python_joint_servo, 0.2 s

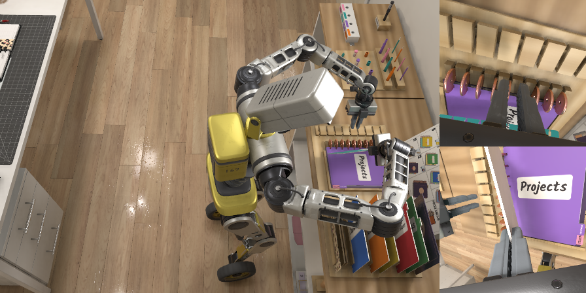R joints 105 33 -111 96 -64 50 56, 481 -35 1011, 8 49 -87, -4 -87 -49, 1. L joints 85 33 -101 74 -76 69 116, 523 149 893, -5 -25 -97, 98 -18 0, 12. Torso joints 437. Base. Camera -236 -669 2310, 11 50 -86, 98 -19 1
right.servo_j([1.840, 0.573, -1.929, 1.669, -1.126, 0.872, 0.979])
right.gripper.move(0.001)
left.servo_j([1.490, 0.580, -1.769, 1.286, -1.329, 1.197, 2.024])
left.gripper.move(0.012)
torso.move(0.437)
base.move(0.000, 0.000, 0.000)

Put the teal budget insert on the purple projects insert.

right.servo_j([1.793, 0.526, -1.954, 1.615, -1.138, 0.816, 1.073])
right.gripper.move(0.000)
left.servo_j([1.490, 0.580, -1.769, 1.287, -1.329, 1.197, 2.025])
